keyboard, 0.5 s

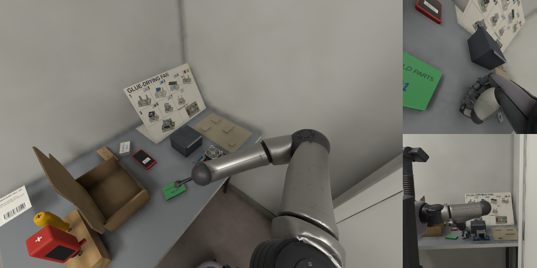R -19 597 348, 0 100 0, -10 0 99, 0, tips 15 30 90, 16 46 91, 6 37 56, -8 35 50. Base. Head -27 44. Camera 595, 0 70 72, 100 0 0

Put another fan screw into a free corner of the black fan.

> r14 w1
